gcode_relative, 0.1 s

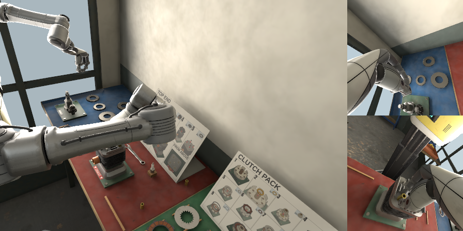R 490 -24 1042, -1 0 -100, -99 13 1, 5, tips 16 36 134, 17 66 135, 7 48 68, -11 47 60. L 504 439 1169, 0 0 -100, -87 -50 0, 0, tips 19 -45 122, 19 -58 124, 7 -47 74, -11 -45 65. Base. Camera 155 -748 1757, 53 62 -58, 80 -59 11

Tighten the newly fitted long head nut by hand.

T1 G91 G1 X0.0 Y0.0 Z0.0 A0.0 B-0.1 C11.2 S9.0
